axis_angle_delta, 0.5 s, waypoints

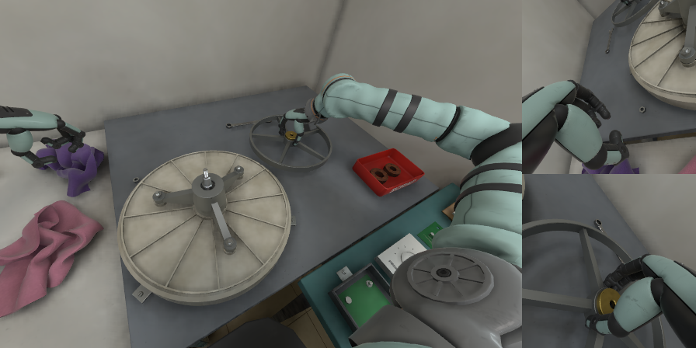R 538 -385 58, -1 0 -100, 99 15 -1, 35, tips 13 14 104, 19 61 105, 6 63 106. L 572 115 137, 0 0 -100, -50 87 0, 11, tips 15 -23 90, 14 -56 92, 5 -37 62. Base. Head -30 38. Camera 182 -44 435, 53 -39 -75, -48 -87 11

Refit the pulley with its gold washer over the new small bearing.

right position: -0.3 1.0 7.1; rotation: -0.36 -0.29 -0.89 0.8; gripper: 2.0; thumb: 0.3 3.3 -1.1; index: -0.1 -1.5 -0.4; middle: -0.2 -1.8 -0.7
left position: 0.0 0.0 0.0; gripper: 1.1; thumb: 0.0 0.0 0.0; index: 0.0 0.0 0.0; middle: 0.0 0.0 0.0
base: 0.0 0.0 0.0
head: -0.1 0.0
